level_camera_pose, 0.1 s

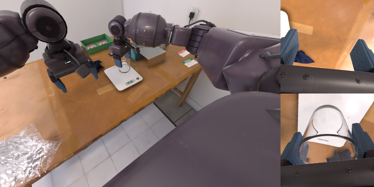R -94 378 538, 1 100 0, -47 1 -88, 79. L -204 267 271, 0 100 0, -81 0 -59, 94. Camera 503, 0 78 62, 100 0 0
R477594385501600500453501412079 L449567318500600500419500441094

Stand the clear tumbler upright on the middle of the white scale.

R471599387500600501456501410063
